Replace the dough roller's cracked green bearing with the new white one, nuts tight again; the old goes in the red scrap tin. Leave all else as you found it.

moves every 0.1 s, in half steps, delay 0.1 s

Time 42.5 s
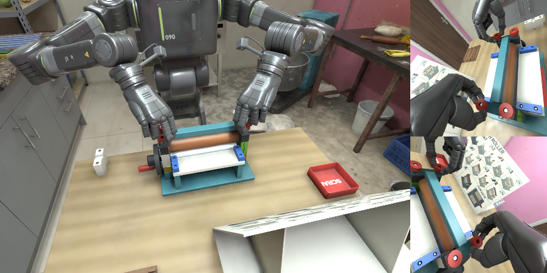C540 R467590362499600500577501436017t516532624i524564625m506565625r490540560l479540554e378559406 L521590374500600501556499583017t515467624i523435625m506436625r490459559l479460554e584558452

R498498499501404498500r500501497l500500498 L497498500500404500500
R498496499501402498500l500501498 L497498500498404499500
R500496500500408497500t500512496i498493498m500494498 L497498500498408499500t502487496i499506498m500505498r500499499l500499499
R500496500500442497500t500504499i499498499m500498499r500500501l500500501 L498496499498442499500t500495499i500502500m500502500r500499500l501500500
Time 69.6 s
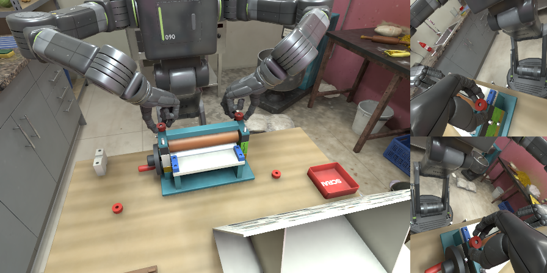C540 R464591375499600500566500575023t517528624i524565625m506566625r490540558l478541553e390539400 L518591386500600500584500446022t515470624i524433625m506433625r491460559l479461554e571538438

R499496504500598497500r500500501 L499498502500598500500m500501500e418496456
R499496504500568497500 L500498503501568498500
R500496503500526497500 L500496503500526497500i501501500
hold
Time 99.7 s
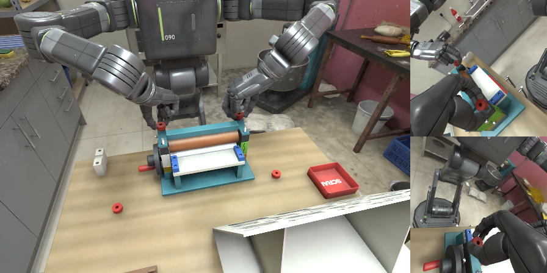C540 R463590375500600500537500593012t525536623i523561624m506564625r490540560l479540555e398539398 L518590387500600500600500501017t515469624i524436625m506437625r490459563l478460556e583536449

R503492502499470502500t493513495r500501498l500500498 L502496504500476500500r500499497l500499498
R506492502499476502500r500501498l500501498 L500494503500470500500
R506492502498488499500 L502492504500470500500e511482516
L502494504500478500500r500499497l500499498e508480513
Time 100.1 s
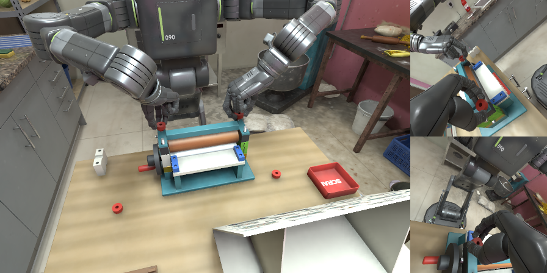C540 R463590375499600501518499598010t526537622i523560624m506564625r490541557l479541552e404539397 L518589387500600500599500517017t515469624i524436625m507437625r490459559l478459554e585535452

Rt492512496m499491496r499501499 L500496503
hold
hold
R503474502500506500500e499482502 L502478504e500502500
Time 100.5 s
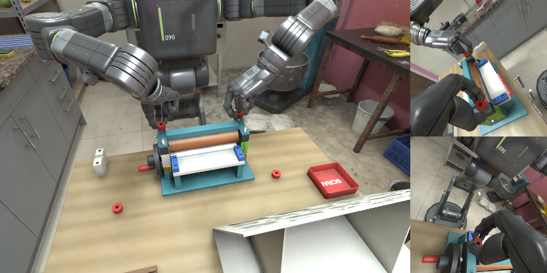C540 R463589375500600500517500599009t526538622i523560624m506564625r490542556l478542551e404539397 L518589387500600500596500527017t515468624i524436625m507437625r490458556l478458552e586532454

R499454502500518500500t492510496i499497499 L506458505t502484495i498508498r500499499l500500499e502486507
R485452504498536499500 L519460512500498500500
R466464505498554499500t496503500m500493498r500501499l500500499 L532478517500496500500m499508497
R449482504500564500500t497502500i501501501m501494498 L550512523500496500500t501484495i499508498
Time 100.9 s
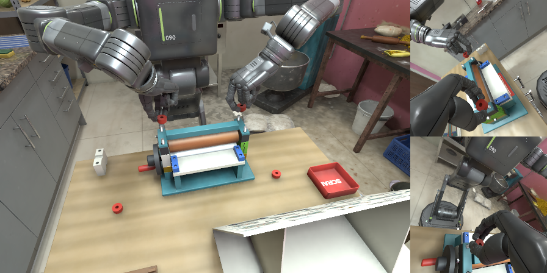C540 R463582375500600500531500595006t522539622i522557623m505563624r490542556l478542551e399535398 L520583388500600500596500527017t516469624i524436625m507437625r490457556l478458551e587530456

R442498504500566500500t497501500i501502501m501495498e403498532 L564540528500496500500m499507497
R442512504500568500500t499503499m500496499e402502541 L572566531500494500500
R445520504500568500500t498502499i500502500m500497499r500500501l501500501e408504546 L570578530500494500500
R448528503501568498500t497501500i500502501m500498500r500499502l501499502 L566590529501494498500
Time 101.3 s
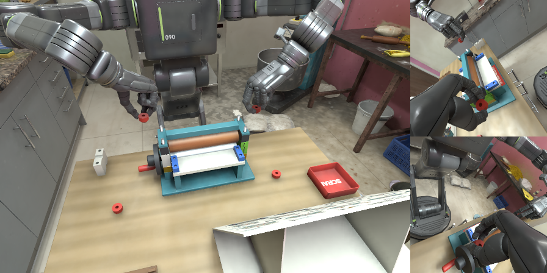C540 R451582375500600500572500569010t520535624i523559624m506563625r490543555l478542550e378534405 L533590393500600500595500531017t516469624i524435625m506437625r490457556l478458551e594535465

R450530503501568498500r500499503l501499503 L556592525500492500500
R450536503500568500500t498502499 L546598519500492500500e512534524
R455538504500568500500t500504499m500497499e433510560 L536596515498494499500
R458540503500568500500t500504499i500499500m500496499e441506558 L522580511498496499500t500485495
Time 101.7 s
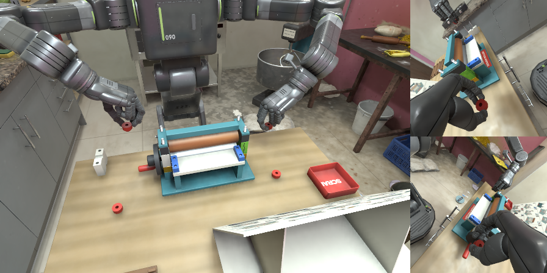C540 R440589375500600500597500524013t518534624i523561625m506564625r490542558l479541553e360537417 L546611398499600501593500536017t516469624i524435625m506437625r490457556l478458551e598543473

R460542503498568499500e452504554 L511560506
R465548504500568500500t500504499 L503544502500498500500
R470548503500568500500t499504499 L500528503
R478550503500568500500t498502500m500497499r500500501 L500512503
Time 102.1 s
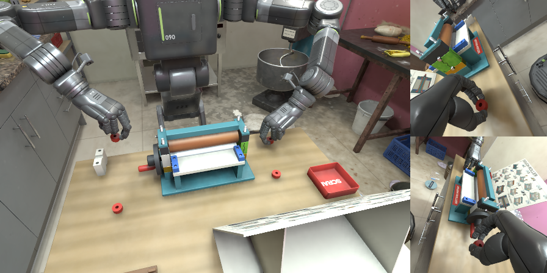C540 R432599376500600500596500473012t519535624i523560625m506563626r490542559l479541553e349539428 L549626400500600500593500538017t515469624i524435625m506437625r490457556l478458551e598549473

R484556505500566500500l500499501
R490566503500554500500t498501500i500501500m500498499r500499502l500499502
R496574502498538499500r500499502
R499572502499520502500t498501499r500499503l501500502
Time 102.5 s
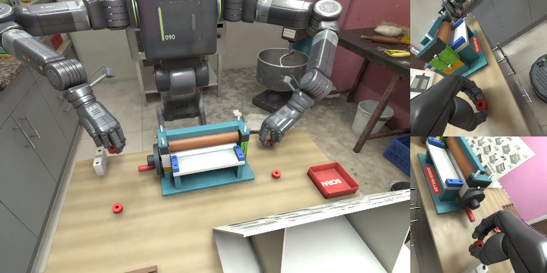C540 R428612376500600501574500432013t518534624i523560625m506563626r490542560l478540555e346542432 L549627400500600500592500538017t515469624i524436625m506437625r490457556l478458551e598550473

R500562500
R500546500l501500502
R499530502498500499500t499501500m500499500l500500501 Lt500489497i499506499m500505498
R499514502t500501500l500500499e502502497 Lt500496499i500502499m500502499
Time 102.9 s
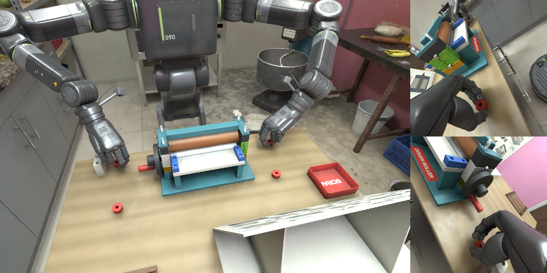C540 R428626376500600501568501426014t517533624i523561625m506563625r490541563l479540557e348547429 L549627400500600500592500538017t515469624i524436625m506437625r490457556l478458551e598550473

Rt501500500m500501500r500500499l500500499e502496497 Lt500501500i500499500m500499500
Rt501498500i500502500m500502500 Lt500501500m500499500
Rt500497500i500503500m500503500 Lt500501500i500498500m500498500
Rt499495500i500505500m500504500r500500501 Lt500502500i500497500m500498500
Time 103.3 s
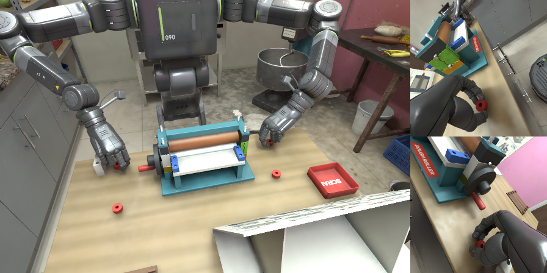C540 R428628376500600500567500426015t517532624i523561625m506564626r490541562l478540556e348547428 L549627400500600500592500538020t515471624i524434625m506436625r490457556l478458551e598550473

Rt499491500i500508500m500507500r500500502l500500502 Lt500506500i500494500m500494500r500501502l500501501
Rt499493500i500507500m500505500 Lt500506500i500496500l501503503
Rt499495500r500500502 Lm500496500r500501505l500501503
Rt499498500r500500502l501500501 Ll501501505
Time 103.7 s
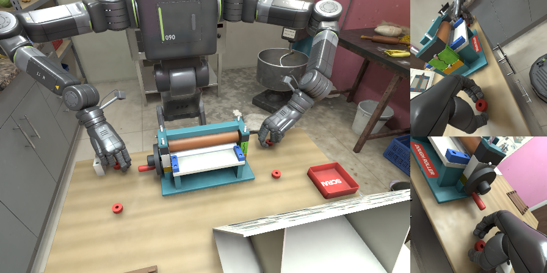C540 R428628376500600500567500426031t516524624i523569625m506571626r490541564l478540558e348547428 L549628400500600500592500538031t515475624i524429625m506431625r490458557l478459552e598550473

Lr500501506l501501504
Rl500500501 Lm501499500r500501505l501500502
Lr500502503l500500502
Lr500500502
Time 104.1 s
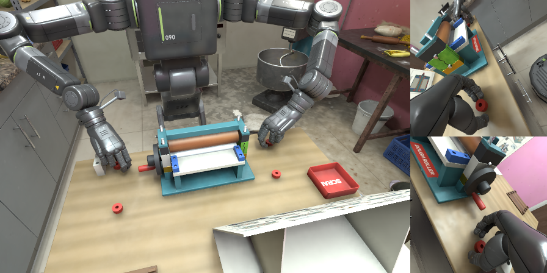C540 R428628376500600500567500426034t515522624i523571625m506571626r490541566l479540559e348547428 L549628400500600500592500538033t515477624i524429625m506429625r490459564l479460557e598550473

Ll500501502
R500494500t500497500i500503500m500503499 L499494502t500504500i500497500m500497500l500500501
R499476502 L499478502500498500500t500509500i500491500m500492500l501500501
R499452502 L500460500500494500500t500514500i500486500m500487500
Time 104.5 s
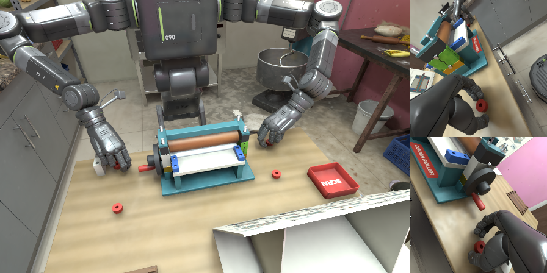C540 R428627376500600500567500426036t515521624i523572625m506573625r490541566l478540559e348547428 L549627400500600500592500538037t515479624i524427625m507427625r490460566l478461559e598550473

R500426503m500501500 L502450501500482500500t500517500i500484500m500484500
R503406502500502500500 L500448503500472500500t500518500i500483500m500483500
R513394502500508500500 L502450501500466500500t500513500i500488500m500488500
R529392502502516501500e511464488 L500452500500466500500
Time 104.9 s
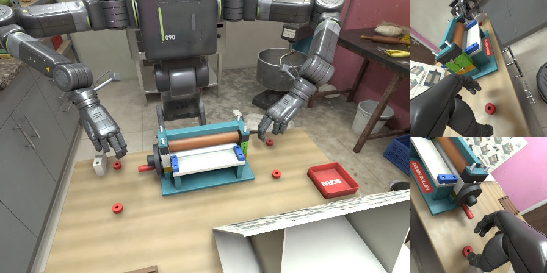C540 R428610376500600500566499425039t515520624i523574625m506574625r490541566l478540559e346543432 L549617399500600500585500552078t515500624i524406626m507407625r490459566l479461559e599545477

R553400500502520501500 L501452498500466500500
R577410498500522500500 L502452497500464500500
R592430497500522500500 L504452495500464500500
R602440497500520500500e585452424 L505452496500466500500e501470518
